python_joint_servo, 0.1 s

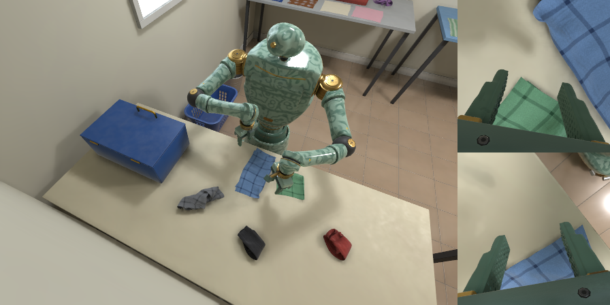R joints 93 22 -79 115 -141 125 -15, 431 -49 83, 0 0 -100, -88 47 0, 56. L joints 88 31 -65 84 116 -120 39, 609 174 83, 7 -9 -99, -77 -64 0, 56. Torso joints 201. Base. Camera 1077 148 960, -51 -23 -83, -42 91 1
right.servo_j([1.629, 0.390, -1.380, 2.008, -2.462, 2.181, -0.262])
right.gripper.move(0.056)
left.servo_j([1.543, 0.546, -1.142, 1.463, 2.017, -2.103, 0.677])
left.gripper.move(0.056)
torso.move(0.201)
base.move(0.000, 0.000, 0.000)

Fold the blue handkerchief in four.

right.servo_j([1.611, 0.424, -1.358, 2.015, -2.483, 2.203, -0.151])
left.servo_j([1.534, 0.558, -1.133, 1.490, 2.034, -2.116, 0.612])
